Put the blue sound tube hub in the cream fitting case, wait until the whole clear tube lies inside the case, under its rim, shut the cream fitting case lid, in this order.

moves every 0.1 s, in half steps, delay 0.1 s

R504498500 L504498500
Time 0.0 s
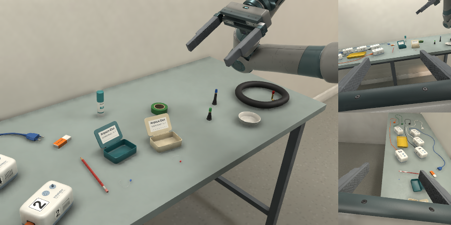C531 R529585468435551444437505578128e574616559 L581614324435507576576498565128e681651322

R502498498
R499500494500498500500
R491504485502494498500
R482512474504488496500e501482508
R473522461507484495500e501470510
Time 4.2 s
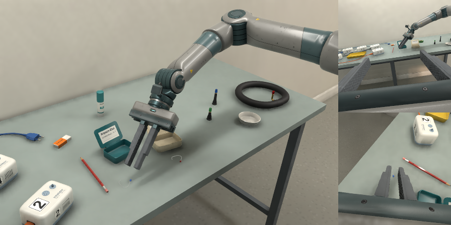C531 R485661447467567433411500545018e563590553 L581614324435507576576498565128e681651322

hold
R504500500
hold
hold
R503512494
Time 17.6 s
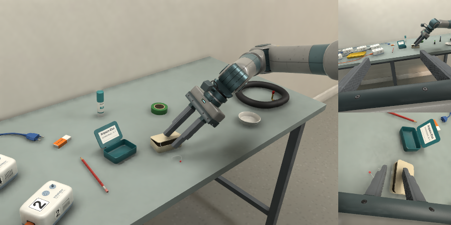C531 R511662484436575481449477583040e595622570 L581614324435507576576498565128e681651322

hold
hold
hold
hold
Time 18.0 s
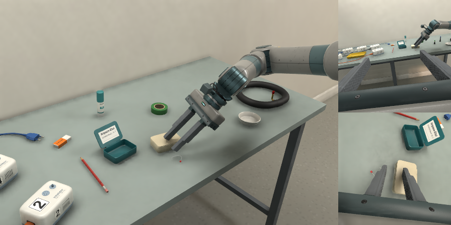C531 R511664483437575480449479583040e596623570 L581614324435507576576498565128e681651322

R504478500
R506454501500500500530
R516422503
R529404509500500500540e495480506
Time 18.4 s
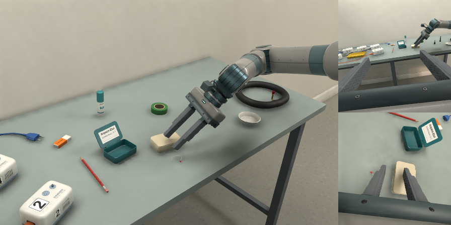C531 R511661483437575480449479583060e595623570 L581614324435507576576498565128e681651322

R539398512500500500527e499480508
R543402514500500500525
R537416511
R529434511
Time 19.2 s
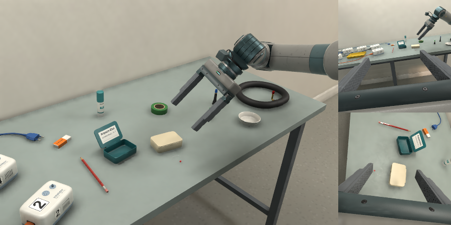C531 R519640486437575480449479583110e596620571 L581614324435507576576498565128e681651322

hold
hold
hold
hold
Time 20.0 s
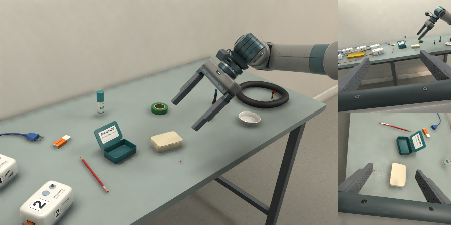C531 R519640486437575480449479583110e595620571 L581614324435507576576498565128e681651322

hold
hold
hold
hold
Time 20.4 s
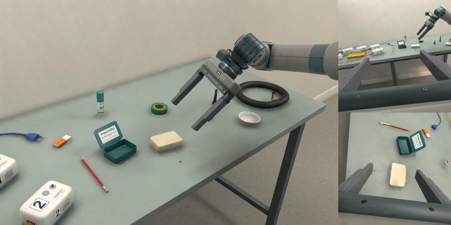C531 R519640486437575480449479583110e595620571 L581614324435507576576498565128e681651322

hold
hold
hold
hold
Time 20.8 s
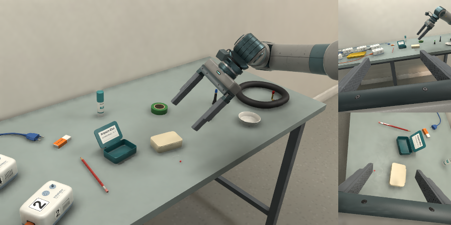C531 R519640486437575480449479583110e595620571 L581614324435507576576498565128e681651322

done
